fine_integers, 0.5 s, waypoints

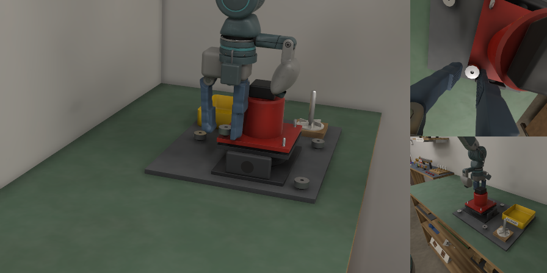R 602 176 90, 0 0 -100, -96 -29 0, 34. Camera 40 1086 488, 53 -77 -36, -82 -58 4
60197,17600,8989,-25177,18693,-2,3421

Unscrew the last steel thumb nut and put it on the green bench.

61249,18860,8994,-12943,28649,-17,3421
